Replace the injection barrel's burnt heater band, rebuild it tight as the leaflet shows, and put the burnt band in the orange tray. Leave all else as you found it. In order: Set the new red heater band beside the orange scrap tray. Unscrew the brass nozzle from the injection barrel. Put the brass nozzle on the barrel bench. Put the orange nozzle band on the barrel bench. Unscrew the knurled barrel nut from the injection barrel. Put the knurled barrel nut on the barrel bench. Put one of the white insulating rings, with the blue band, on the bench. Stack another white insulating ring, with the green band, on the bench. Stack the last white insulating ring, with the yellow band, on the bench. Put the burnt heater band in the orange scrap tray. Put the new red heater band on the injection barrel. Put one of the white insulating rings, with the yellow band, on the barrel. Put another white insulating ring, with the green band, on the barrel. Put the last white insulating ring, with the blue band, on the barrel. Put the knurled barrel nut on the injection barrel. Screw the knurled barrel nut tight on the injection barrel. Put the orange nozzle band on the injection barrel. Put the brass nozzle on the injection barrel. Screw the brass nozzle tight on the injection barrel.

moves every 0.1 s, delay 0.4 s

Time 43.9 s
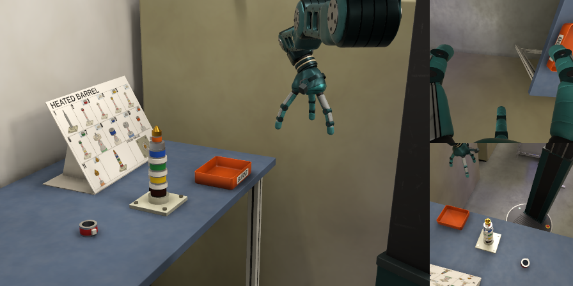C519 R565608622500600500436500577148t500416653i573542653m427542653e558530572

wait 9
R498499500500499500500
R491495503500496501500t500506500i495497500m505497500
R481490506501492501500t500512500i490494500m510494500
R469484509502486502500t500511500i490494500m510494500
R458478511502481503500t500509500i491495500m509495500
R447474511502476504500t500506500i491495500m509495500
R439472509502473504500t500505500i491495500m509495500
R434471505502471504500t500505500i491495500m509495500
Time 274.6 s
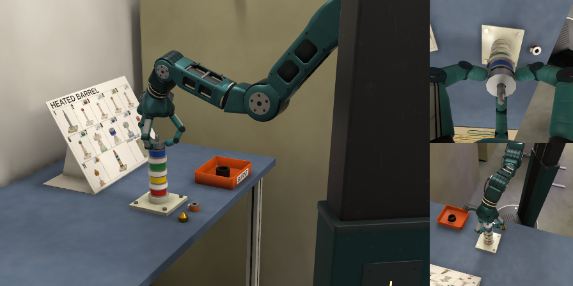C519 R460618598500600500571500430044t500469636i526515636m474515636e530574556

R501500500500502500500t500506500i496497500
R501500500500503500500t500505500i496497500m505497500
R501500500500505500500t500500499i499499499m502499499
R501500500500512500500t500503497i495497496m506497496
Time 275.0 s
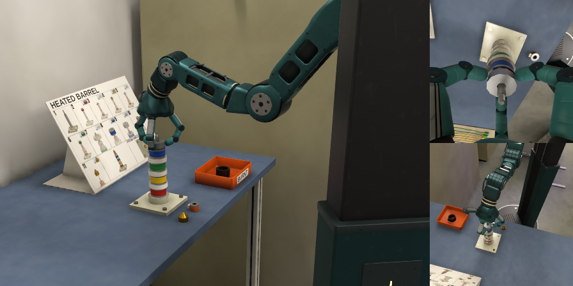C519 R460618598500600500578500437044t500469637i526515637m474515637e531575557

R501501500500531500500t500507495i491495493m510494493
R501500500500549500500t500508496i490494494
R501499500500558500500
R501499500500559499500
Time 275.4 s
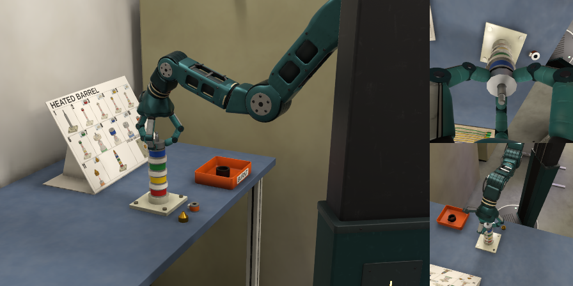C519 R460618598500600500575500434037t500473637i523513637m477513637e531575556

R501499500500559499500
R500499500500558500500i491495495
R500499500500555500500
R500499500500551500500
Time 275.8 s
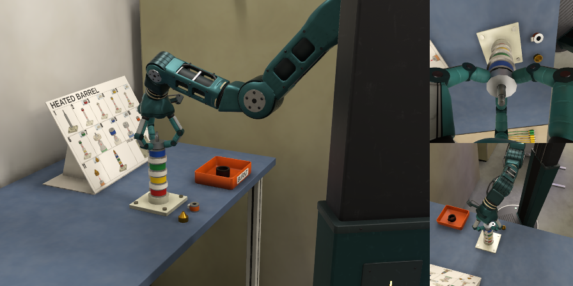C519 R460619598499600499526500404035t500474636i522513635m478513636e525571555

R501499500500533500500
R501499500500514500500
Rt500506497i493495496m508495495
Rt500504498i495496498m506496497
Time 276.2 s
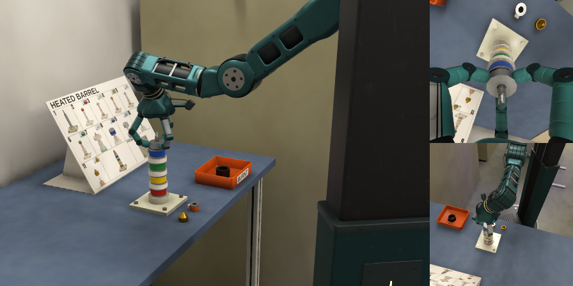C519 R460619598499600500448500415035t500474636i522513635m478513636e512558558

Ri494496497m507495496
Rt500506497i493495496m508495495
Rt500503499i496497498m504497498
R501499500500498500500t500501500i499500500m501500500
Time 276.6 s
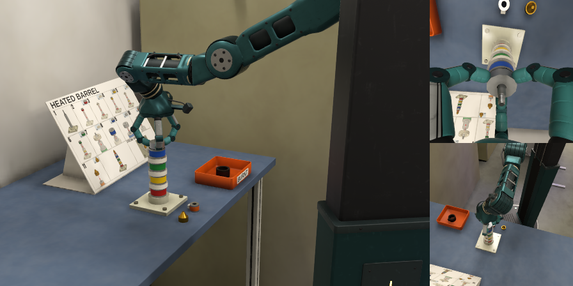C519 R460619599500600500425500434035t500474636i522513635m478513636e507550561

R501499500500497500500t500499500i501500500m499500500
R501500499500495500500t500498500i501501500m499501500
R500500499500484500500t500497499i502501499m498501499
R499500499500464500500
R500500499500449500500i501501500
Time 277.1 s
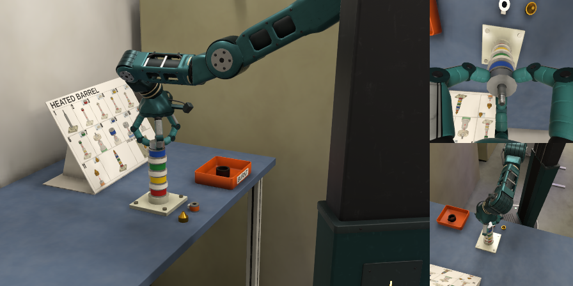C519 R460618599500600500426500433037t500473636i523513636m477513636e508550561

R501500500500442500500
R502500500500441500500
R501500501500441501500
R501500501500441501500t500500501m499500501
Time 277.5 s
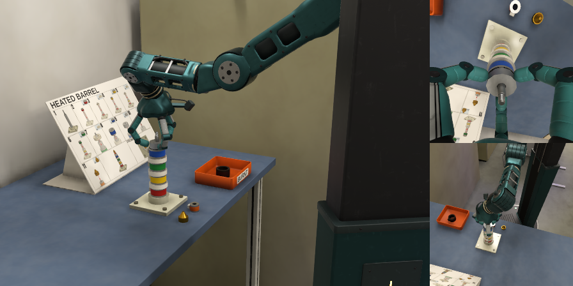C519 R460618598500600499453500412042t500470635i525514635m475514636e511557559

R501500501500441501500i501500500
R500500500501452501500
R500500501501474501500
hold
